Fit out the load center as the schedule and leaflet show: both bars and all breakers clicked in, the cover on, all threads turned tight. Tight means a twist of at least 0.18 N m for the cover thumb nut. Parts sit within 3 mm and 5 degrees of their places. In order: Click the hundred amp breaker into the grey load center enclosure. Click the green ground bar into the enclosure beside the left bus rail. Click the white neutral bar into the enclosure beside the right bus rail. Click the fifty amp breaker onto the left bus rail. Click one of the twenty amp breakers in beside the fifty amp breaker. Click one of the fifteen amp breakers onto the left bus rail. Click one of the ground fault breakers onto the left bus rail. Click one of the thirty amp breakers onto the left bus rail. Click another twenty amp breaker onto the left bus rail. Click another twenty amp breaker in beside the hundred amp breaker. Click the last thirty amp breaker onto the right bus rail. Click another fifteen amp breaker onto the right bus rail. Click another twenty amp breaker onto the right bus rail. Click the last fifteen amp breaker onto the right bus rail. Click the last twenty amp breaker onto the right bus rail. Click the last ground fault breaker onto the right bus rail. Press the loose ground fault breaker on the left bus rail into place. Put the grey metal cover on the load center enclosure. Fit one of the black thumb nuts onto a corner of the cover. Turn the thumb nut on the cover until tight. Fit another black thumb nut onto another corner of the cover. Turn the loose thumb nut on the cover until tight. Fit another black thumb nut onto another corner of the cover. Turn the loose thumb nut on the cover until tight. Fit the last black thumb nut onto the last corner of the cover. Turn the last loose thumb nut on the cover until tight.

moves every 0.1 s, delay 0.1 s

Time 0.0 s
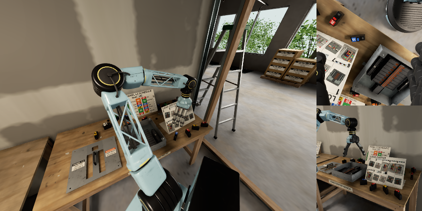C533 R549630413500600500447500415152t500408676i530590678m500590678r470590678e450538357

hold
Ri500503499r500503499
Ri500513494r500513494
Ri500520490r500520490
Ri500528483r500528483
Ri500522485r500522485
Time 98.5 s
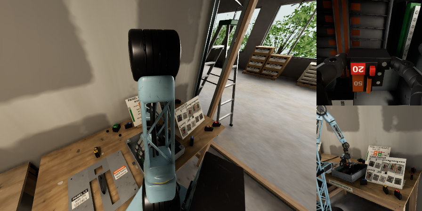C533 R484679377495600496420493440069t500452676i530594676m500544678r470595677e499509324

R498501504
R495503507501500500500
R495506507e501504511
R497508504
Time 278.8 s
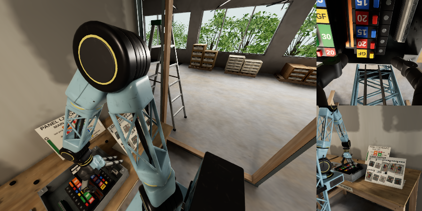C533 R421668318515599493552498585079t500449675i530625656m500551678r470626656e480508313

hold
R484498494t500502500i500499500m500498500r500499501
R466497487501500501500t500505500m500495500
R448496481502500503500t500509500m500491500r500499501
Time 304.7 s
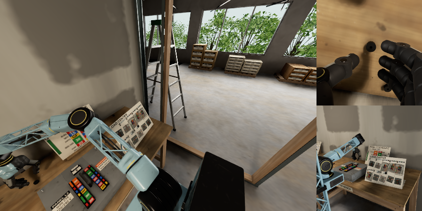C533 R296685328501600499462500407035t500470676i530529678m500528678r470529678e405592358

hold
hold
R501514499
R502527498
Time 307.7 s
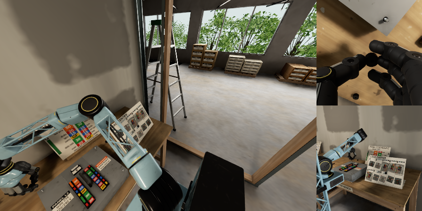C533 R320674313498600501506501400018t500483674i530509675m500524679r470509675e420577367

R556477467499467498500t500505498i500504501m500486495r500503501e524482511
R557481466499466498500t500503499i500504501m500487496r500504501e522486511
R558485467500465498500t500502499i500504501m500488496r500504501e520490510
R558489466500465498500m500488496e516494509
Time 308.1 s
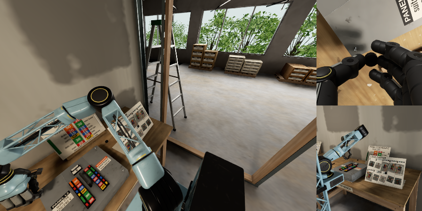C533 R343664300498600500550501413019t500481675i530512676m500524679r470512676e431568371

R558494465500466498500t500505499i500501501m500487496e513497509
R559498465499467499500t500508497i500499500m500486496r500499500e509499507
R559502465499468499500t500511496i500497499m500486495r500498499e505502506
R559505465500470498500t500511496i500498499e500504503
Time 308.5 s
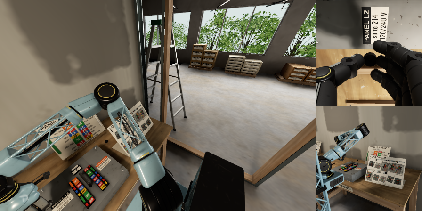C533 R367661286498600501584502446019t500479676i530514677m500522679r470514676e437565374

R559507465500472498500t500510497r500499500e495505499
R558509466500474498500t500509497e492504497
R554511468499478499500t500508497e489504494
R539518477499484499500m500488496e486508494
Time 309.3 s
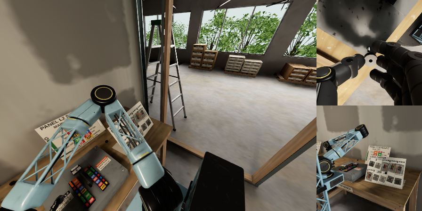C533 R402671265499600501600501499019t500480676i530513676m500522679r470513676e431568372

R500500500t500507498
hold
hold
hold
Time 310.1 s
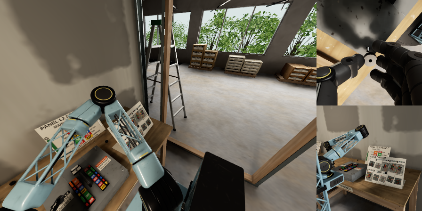C533 R402671265500600500600500499019t500480676i530514677m500522679r470513676e431569372

R498500503i500501500
R497500506t500505498
R497502506
R498504504
R499507501t500507497i500499499
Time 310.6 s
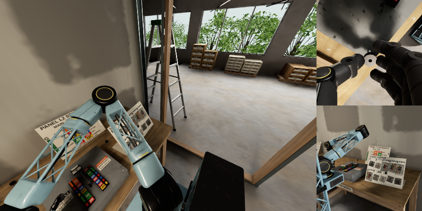C533 R401672267500600500600500499019t500479676i530514677m500522679r470513676e432569373

R500507500t500508497m500488496
R500505500t500509497r500499500
Rt500510497i500499500m500487496
Ri500499500
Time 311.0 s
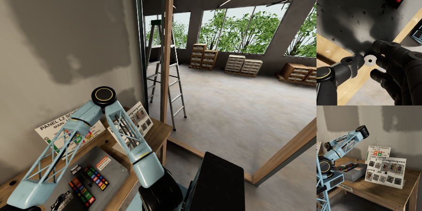C533 R400674267500600500600500499019t500479676i530513676m500522679r470513676e431570373

Rm500486495r500499500
Rt500508497m500487495
R500502500t500507497m500488496r500501500
R500504500500503500500t500506498i500501500
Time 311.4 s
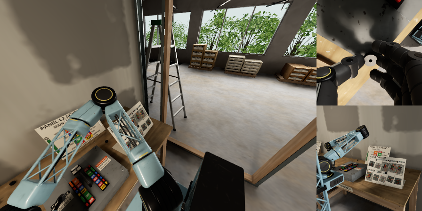C533 R400674267500600500600500499019t500480676i530512676m500522679r470512676e431570373

R500505500500515500500e500496497
R500503500500529500500i500501501m500487496e503488494
R500502500500539500500
R500502500500544500500t500508497e507476488
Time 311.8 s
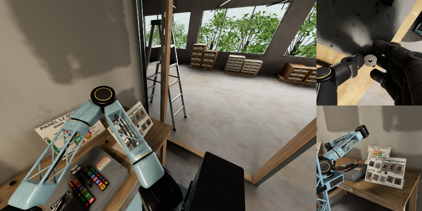C533 R400676267500600500598500480019t500479676i530513676m500522679r470513676e431568372

R500501500500546501500
R500501500500547500500e508476486
R500501499500547500500
R500502500500547500500e509475483
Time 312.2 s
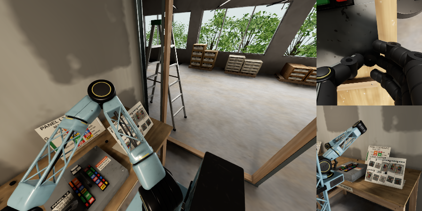C533 R400676268500600500567500425019t500479676i530514677m500521678r470513676e435558366

R500501500500547501500t500509497i500499499r500499500
R500501499500548500500e510474480
R500501499500549500500t500510497
R500502500500549500500e510473476
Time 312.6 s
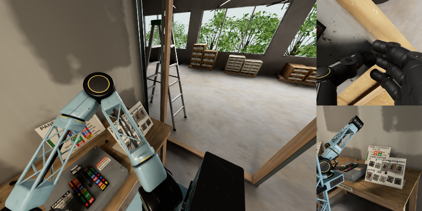C533 R400676268500600500506500400019t500478676i530513676m500520678r470513676e439547359

R501501499500550501500t500511496
R500501499500551501500e511473472
R501502499500551500500
R500502499499552500500
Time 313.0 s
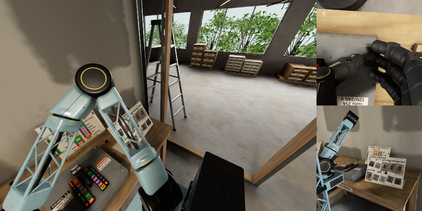C533 R401676268499600501440500420019t500478676i530513676m500520678r470513676e444535347

R500501499499552500500e512475466
R500501499500552500500e511478466
R500502499500553500500e510480466
R500501498500554501500
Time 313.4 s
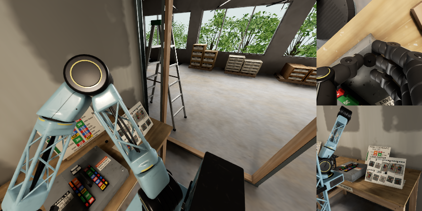C533 R401676268500600500402500480018t500479676i530513676m500521678r470513676e449525334

R500501498500555501500t500511496i500499500m500488496r500499500e510483465
R500501498500556500500m500487496
R499501499500555500500
R499501499500554500500e506490471
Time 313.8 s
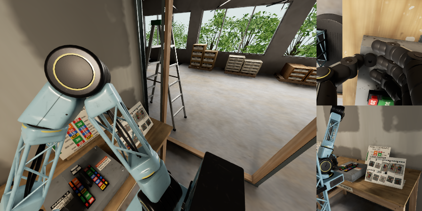C533 R401676267500600500416500554018t500480675i530512676m500521678r470512676e453518320

R499501499500554500500
R499501499500554500500
R499501499500553501500t500509497i500501500m500487496r500501500e505495478
R499501499500552501500
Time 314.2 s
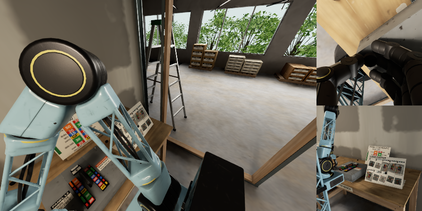C533 R401676267500600500477500597018t500480675i530512676m500522678r470512676e456514308

R499501500500544500500t500508498m500487496
R499501500500526500500m500486496
hold
Rm500487496
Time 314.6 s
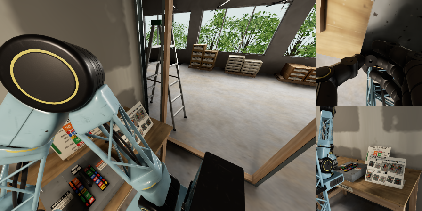C533 R401676267500600500534500594019t500480676i530513676m500522678r470512676e458513302

hold
Rt500505498m500493498
R499500500t500501500m500499500
Rt500499500m500501500
R499500500500499500500t500499500i500501500r500501500
R500500500500495500500t500499500i500502500r500502500
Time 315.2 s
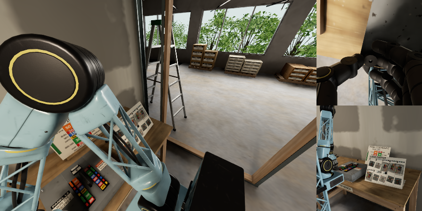C533 R401676267500600500535500594021t500479676i530513676m500524679r470513676e458513302

R500500500500487500500t500498500m500501500
R500500500500476500500t500495500i500505500m500503500r500505500
R500500500500462500500t500493500i500510501m500507499r500510501e496504517
R501500500500452500500i500510501m500505499r500510501
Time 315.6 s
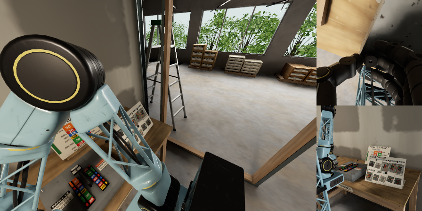C533 R401676267500600500511500599027t500476676i530516676m500526679r470516676e458513303

R501500501500447500500i500508502m500502500r500508502
R500500500500446499500m500499500e492508526
R500500500500446499500i500503501m500497500r500503501
R500500501499446499500e491512532
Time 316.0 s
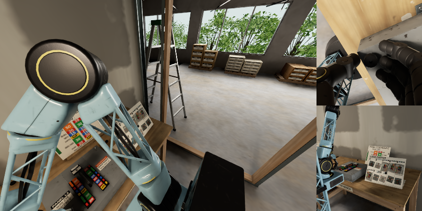C533 R401676267500600501440499580034t500471676i530525678m500529678r470525678e456515312

R501500501499446500500
R500501501500446500500e489515535
R500501501500445500500
R500500500500445499500e486521538
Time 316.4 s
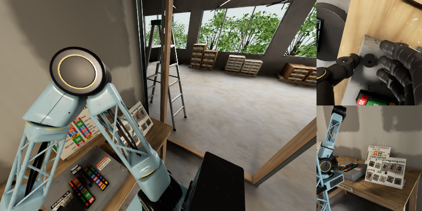C533 R401676267499600500401499515032t500471676i530526678m500527678r470527678e452520325

R500500500500446500500
R500500500500447500500e486525536
R500501500500448500500
R500500501500449499500e486529535
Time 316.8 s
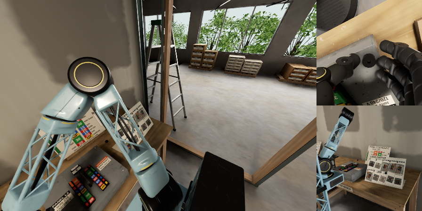C533 R401676267499600500419500442032t500471676i530527678m500527678r470527678e447529340

R500500501500450500500
R499500500500451500500e487529529
R500501500500451500500
R499501500501452500500e486529524
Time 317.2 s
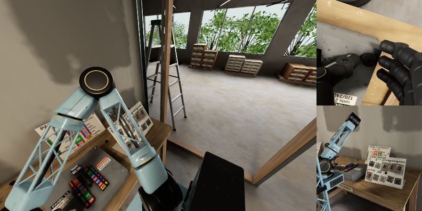C533 R400676267500600500477500403032t500471676i530527678m500527678r470527678e442541354

R500500500501452500500
R500500500500452500500e488529520
R500500499500453500500
R500500500500454500500e490528517
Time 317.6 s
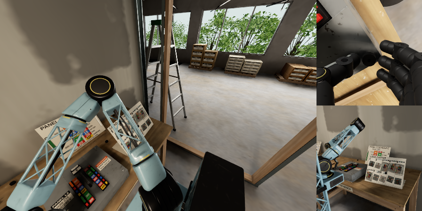C533 R400676268500600500544500410032t500471676i530527678m500527678r470527678e437552363

R500500499501454500500
R500501500500454500500e490528514
R500500499500454500500
R500500500500454500500e491527512
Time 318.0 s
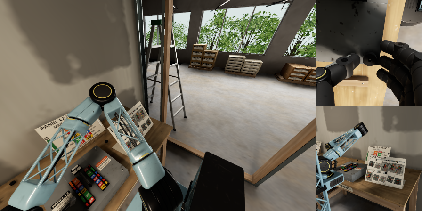C533 R400676267500600500590500456032t500471676i530527678m500527678r470527678e433563370

R499500499501454500500
R500501500501454500500e491525509
R500500500500455500500
R501500500500455500500e493524509
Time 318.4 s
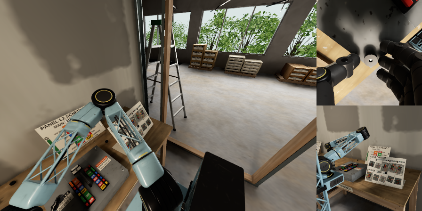C533 R400676267500600500598500520032t500471676i530527678m500527678r470527678e430574374

R500500499500457500500
R500502499500466500500
R500502500500476500500e496513503
R501503500500487500500
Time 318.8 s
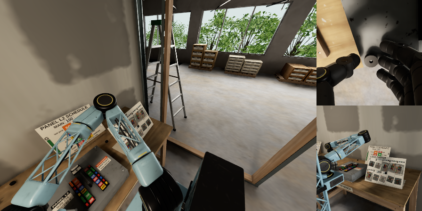C533 R400677267500600500574500568032t500471676i530527678m500527678r470527678e427582377

R501503499
R500503500
hold
R500502500
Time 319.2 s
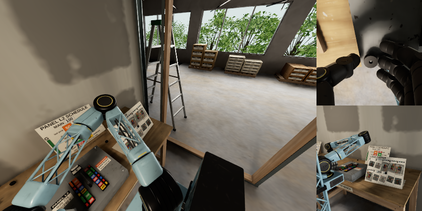C533 R400677267500600500568500573032t500471676i530526678m500527678r470527678e426584377

hold
Rt500503500i500499501m500499501r500498500
R500500500t500506500i500496501m500495501r500494500
R500498500i500495500m500492500
R500498500500501500500t500506500i500494500m500494500r500494500
Rt500505500i500494500m500499499r500495500
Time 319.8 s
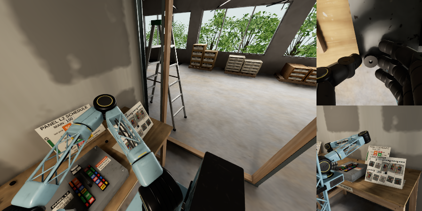C533 R400677267500600500568500573026t500475676i530524679m500525679r470522678e427584377

R499500499500502500500t500503499i500499500m500496499r500499500
R500500500500506500500t500509496i500497498m500492497r500496498
R500499500500520500500t500515493i500494497m500487496r500493497e503493499
R500499500500535500500t500516493i500493497m500486495r500493497
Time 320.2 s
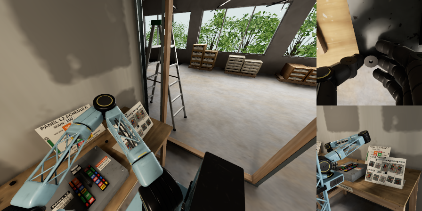C533 R400677267500600500571500571022t500479676i530519678m500525679r470518678e427583377

R500499500500543501500t500516493i500494498r500494498e506480494
R501499501500544501500t500517493i500495499m500484495r500496499
R501499501500545500500m500483495r500497499
R502499501499546500500e510476493
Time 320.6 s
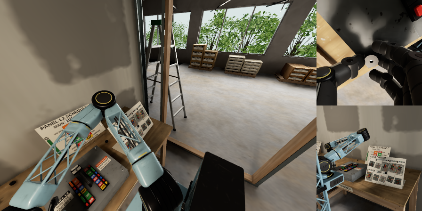C533 R400677267500600500597500524020t500481675i530512675m500524679r470511675e429576375

R502499500500546500500t500516494m500484495
R502499500500546500500t500515494e508477490
R502499499500546500500t500514495i500501501m500485496r500501501
R502499500500546501500t500513495i500502501m500486496e510475488
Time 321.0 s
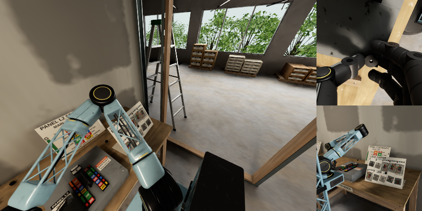C533 R400676267500600501592500460019t500481675i530510675m500524679r470509675e432566370

R503499499500546501500t500512495m500487496r500502501
R502499499500546500500t500511495i500502500m500488496e509474485
R502499499499547500500t500511496m500489497r500502501
R502499498499548500500t500511496i500502500m500490497e510473482
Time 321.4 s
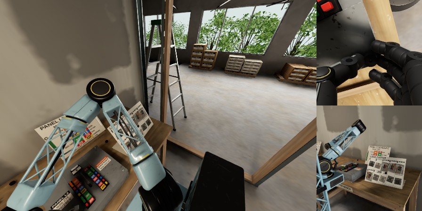C533 R400676268500600501548501412020t500480675i530512676m500523679r470511676e436555365

R502499498500548500500i500501500r500501500
R501499498500548500500t500513495m500489496e510473477
R501499498500548500500m500490497
R501499498499548501500t500514495i500499500r500499500e513473474
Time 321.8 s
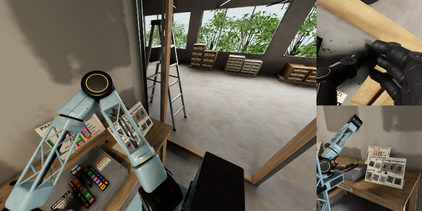C533 R401677268500600501482501402020t500479676i530513676m500522679r470512676e440544356

R501499497500549501500m500489497
R500499497500549500500t500515495e512474470
R500499497499550500500t500514495m500488496
R499499497499551501500t500513495m500489496e512477468
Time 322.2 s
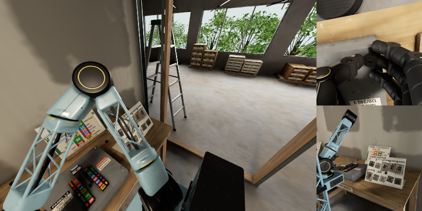C533 R401676268500600501424501436020t500479676i530512676m500522679r470511676e445533344

R499499497500552501500r500501500
R499499497500553500500t500511496i500501501m500490497e510479465
R499499497499554500500
R498499498500555501500t500510496r500501500e511483466
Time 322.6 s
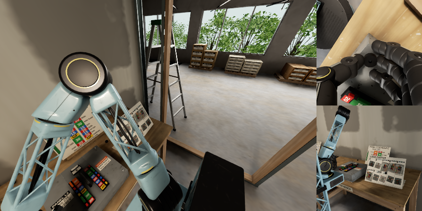C533 R401676268500600501400500503020t500480676i530513676m500523679r470512676e450523331

R498499498500555501500i500501500
R498499498500554500500t500509497m500490497
R498499499500554500500e508489471
R498499499500554501500
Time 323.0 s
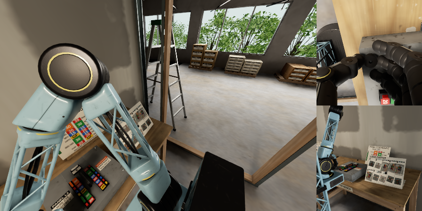C533 R401676267500600500431500572019t500480676i530514676m500523679r470513676e454517317

R498499500500554501500t500510496i500499499m500489496e507492476
R499499500500553501500
R499499501500552500500
R499499500500552500500
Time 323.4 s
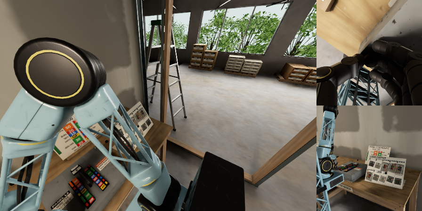C533 R401677267500600500500500600019t500480676i530513676m500523679r470513676e457514307

R499499500500545500500t500511496m500488496r500499500e504497486
R500499501500525500500m500487496
R500499501500508500500i500499500
hold
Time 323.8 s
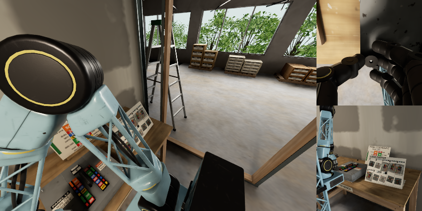C533 R400676267500600500556500583019t500481675i530513675m500523679r470512676e458513301

hold
Rt500506498m500492498
Rt500501500i500501500m500499500
R500499501500499500500t500499500m500501500r500501500
R500499500500497500500i500502500
R501499500500490500500t500499499i500502500m500501499r500502500
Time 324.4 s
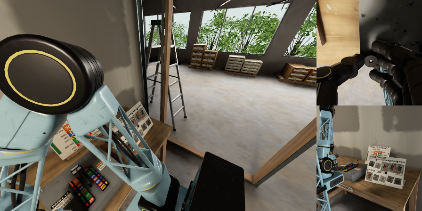C533 R400676267500600500556500583022t500480676i530513675m500525679r470512676e458513301

R501500500500480500500i500502500r500502500
R501500501500466500500t500496499i500505500m500504499r500505500
R500500500500455500500t500492500i500509501m500505500r500510501e496504517
R500500500500449500500t500491500i500509502m500504500r500511502
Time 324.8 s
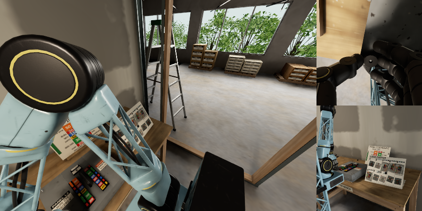C533 R401676267500600500531500595025t500478675i530515675m500526679r470514676e458513303

R501500500500447500500t500494501i500508502m500501500e493507524
R501500500500446500500t500498500m500498499r500505501
R501500501500446500500i500503501m500497500
R500500501500446500500t500501500m500497500e492511529
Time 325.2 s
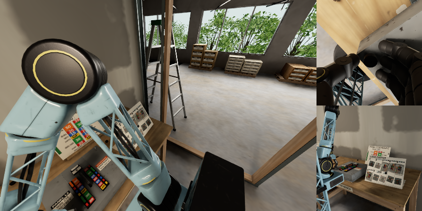C533 R401676267500600501458499591036t500470676i530525677m500529678r470525678e455515312

R500500500500446499500
R500500501499446499500
R500500500500447499500e489517535
R501500500500447500500
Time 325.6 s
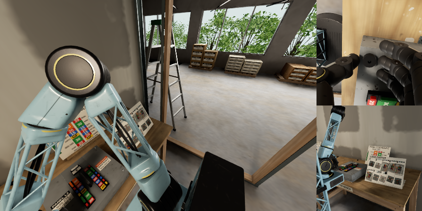C533 R401676267500600500406500535032t500471676i530526678m500527678r470526678e452520324

R500501501500447500500
R500501501500448500500e486523536
R500500500500449499500
R499500500500449499500
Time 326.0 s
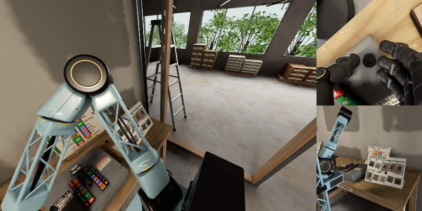C533 R401676267499600500408499461032t500471676i530526678m500526678r470526678e447528339

R499500500500449500500e487528532
R500500500500450500500
R500501501500451500500e488530529
R500501500500451500500
